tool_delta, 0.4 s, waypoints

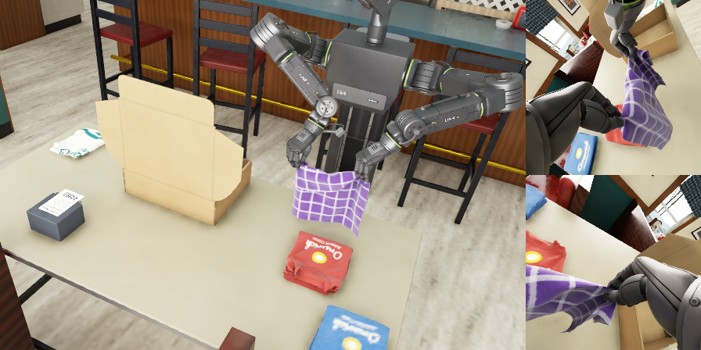R 185 798 1194, 0 100 0, -79 0 -62, 0, tips 14 34 105, 17 43 106, 3 40 105, -10 38 102, -24 40 92. L 366 759 1115, 0 100 0, 98 0 19, 0, tips 13 -31 105, 17 -41 105, 2 -41 105, -10 -38 102, -23 -40 92. Base. Camera 1031, 5 58 82, 100 -9 0

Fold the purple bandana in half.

R500500501500500492500t502526488i499484493m500494497r500501500l500501500 L500500500t502476489i499513494m501507496l500499500 B500500500
